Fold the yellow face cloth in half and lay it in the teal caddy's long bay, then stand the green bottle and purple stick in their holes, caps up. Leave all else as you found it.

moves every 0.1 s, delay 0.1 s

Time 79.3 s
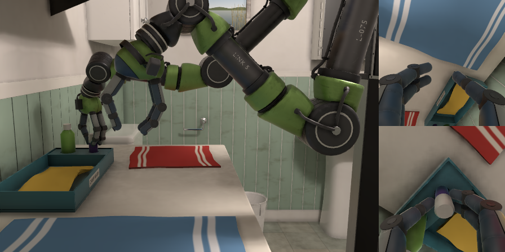C510 R424557525505600496576494435023t500480644i512520646m488519646e521503524 L473526414483599500407484466033t500526646i512476647m488476647e566527420

R513459500t500488501i500510500m500511500
R526453501
R539453501
R549455501i500503500m500503500
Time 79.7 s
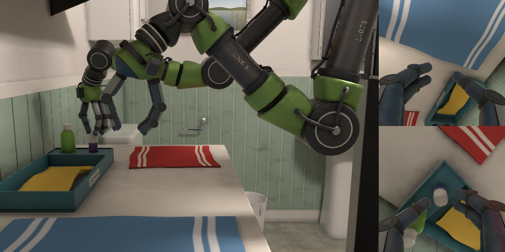C510 R428545525504600496576494435042t500470645i512529647m488529646e525506524 L473526414483599500407484466033t500526646i512476647m488476647e566527420

R554457500
R555460500
R548466500
R539473500
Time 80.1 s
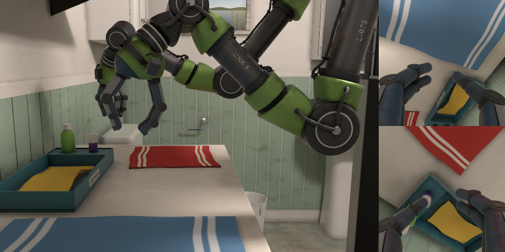C510 R444532525503600496576495435045t500468645i512531647m488530646e533513524 L473526414483599500407484466033t500526646i512476647m488476647e566527420

R526482500
hold
hold
hold
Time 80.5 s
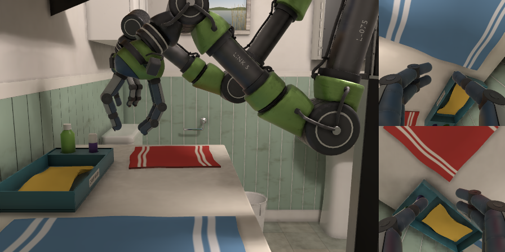C510 R451526525504600496576494435045t500468645i512531647m488531646e536514524 L473526414483599500407484466033t500526646i512476647m488476647e566527420

hold
R495505489499501501500
R487510477498502503500
R478517462496503506500
